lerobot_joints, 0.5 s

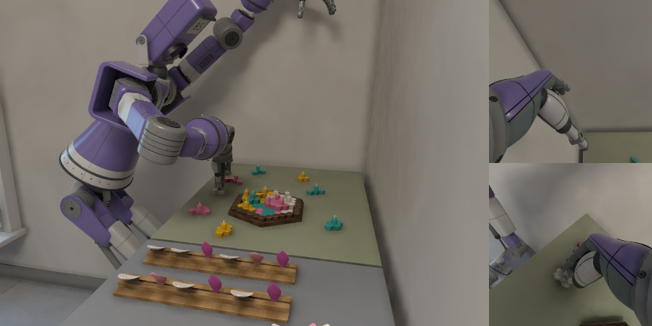R joints 100 59 -90 135 83 -49 -23, 321 -71 833, 0 0 -100, -6 100 0, 8, tips 15 35 125, 24 57 126, 6 59 125, -10 41 63. L joints 157 6 -40 28 42 -98 30, 634 135 1400, 22 -21 -95, -96 -22 -18, 96, tips 15 12 123, 21 -106 124, 4 -106 125, -13 -107 122. Torso joints 369. Base. Camera 508 -1271 1251, -8 96 -27, 100 9 1
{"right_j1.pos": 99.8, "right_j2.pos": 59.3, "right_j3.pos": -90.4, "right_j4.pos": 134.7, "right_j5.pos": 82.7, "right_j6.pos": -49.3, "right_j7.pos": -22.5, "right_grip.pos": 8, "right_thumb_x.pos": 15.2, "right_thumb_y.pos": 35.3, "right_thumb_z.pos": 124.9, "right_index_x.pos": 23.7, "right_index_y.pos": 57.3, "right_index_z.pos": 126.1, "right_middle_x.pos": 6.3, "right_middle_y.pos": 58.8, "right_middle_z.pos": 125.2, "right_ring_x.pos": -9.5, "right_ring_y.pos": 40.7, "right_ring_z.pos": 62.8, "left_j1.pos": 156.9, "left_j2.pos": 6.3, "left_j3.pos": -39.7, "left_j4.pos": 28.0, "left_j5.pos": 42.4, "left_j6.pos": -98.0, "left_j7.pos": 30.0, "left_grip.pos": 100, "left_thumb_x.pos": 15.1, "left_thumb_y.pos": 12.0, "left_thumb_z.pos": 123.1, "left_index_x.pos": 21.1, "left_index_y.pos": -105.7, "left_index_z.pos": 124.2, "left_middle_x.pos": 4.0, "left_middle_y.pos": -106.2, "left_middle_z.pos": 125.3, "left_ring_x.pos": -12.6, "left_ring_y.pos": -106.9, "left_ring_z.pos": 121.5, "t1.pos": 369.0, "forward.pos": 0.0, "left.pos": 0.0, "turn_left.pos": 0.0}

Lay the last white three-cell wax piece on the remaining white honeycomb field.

{"right_j1.pos": 104.3, "right_j2.pos": 60.3, "right_j3.pos": -86.2, "right_j4.pos": 137.2, "right_j5.pos": 89.1, "right_j6.pos": -53.4, "right_j7.pos": -20.9, "right_grip.pos": 0, "right_thumb_x.pos": 16.1, "right_thumb_y.pos": 43.0, "right_thumb_z.pos": 123.0, "right_index_x.pos": 22.9, "right_index_y.pos": 53.7, "right_index_z.pos": 125.0, "right_middle_x.pos": 6.3, "right_middle_y.pos": 56.8, "right_middle_z.pos": 124.4, "right_ring_x.pos": -10.5, "right_ring_y.pos": 40.7, "right_ring_z.pos": 59.2, "left_j1.pos": 156.9, "left_j2.pos": 6.3, "left_j3.pos": -39.7, "left_j4.pos": 28.0, "left_j5.pos": 42.4, "left_j6.pos": -98.0, "left_j7.pos": 30.0, "left_grip.pos": 100, "left_thumb_x.pos": 15.0, "left_thumb_y.pos": 12.0, "left_thumb_z.pos": 123.1, "left_index_x.pos": 21.1, "left_index_y.pos": -105.6, "left_index_z.pos": 124.2, "left_middle_x.pos": 4.0, "left_middle_y.pos": -106.2, "left_middle_z.pos": 125.3, "left_ring_x.pos": -12.6, "left_ring_y.pos": -106.9, "left_ring_z.pos": 121.5, "t1.pos": 369.0, "forward.pos": 0.0, "left.pos": 0.0, "turn_left.pos": 0.0}
